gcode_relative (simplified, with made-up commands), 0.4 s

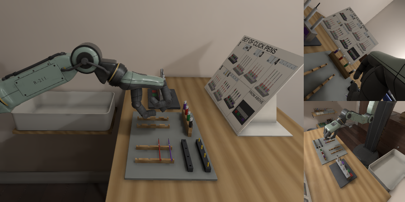R 696 -34 909, 35 -21 -91, 94 10 33, 3, tips 23 40 129, 24 72 131, 8 52 89, -13 48 80. Camera 544 -578 1225, 20 88 -43, 98 -21 3

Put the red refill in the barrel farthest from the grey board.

G91 G1 X-12.3 Y-65.1 Z-16.1 A12.8 B5.4 C-6.7 S3.7
